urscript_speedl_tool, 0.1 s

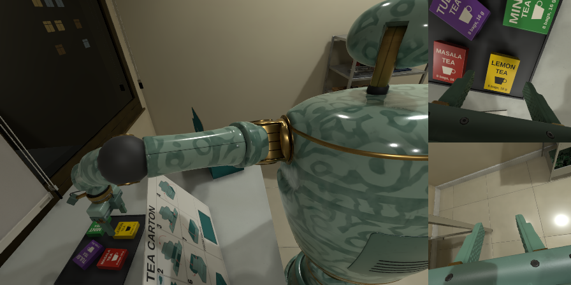R 520 501 837, -15 75 64, 98 18 1, 50. L -403 554 431, 0 100 0, 7 0 100, 77. Base. Camera 631, -7 54 84, 99 13 0

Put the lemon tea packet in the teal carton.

speedl(in_tool([0.000, 0.000, 0.000, 0.00, 0.00, 0.00]), a=5) # right
rq_move(139) # right
speedl(in_tool([-0.022, 0.018, 0.086, 0.00, 0.00, 0.00]), a=5) # left
rq_move(95) # left
set_base([0.000, 0.000, 0.00])
